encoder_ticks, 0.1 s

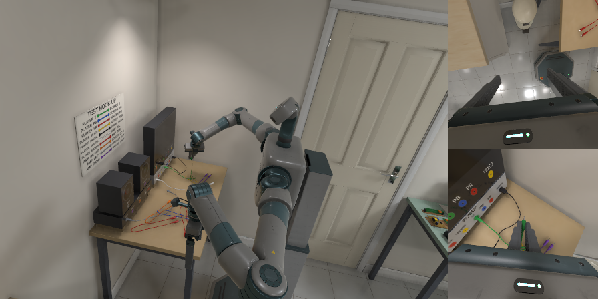R joints 86 63 -109 108 -130 84 118, 592 -530 949, 24 -50 -84, -90 -44 0, 10. L joints 80 90 -68 142 -80 98 -127, 332 421 1115, 0 0 -100, 0 -100 0, 128. Torso joints 802. Base. Camera 209 1126 1918, 8 -88 -46, -98 -16 13
3023,2768,812,3276,564,2999,3394,10,2964,3068,1277,3666,1138,3160,606,128,802,0,0,2048

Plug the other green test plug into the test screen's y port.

3050,2797,810,3317,530,2898,3196,0,2964,3068,1277,3666,1139,3161,606,128,802,0,0,2048
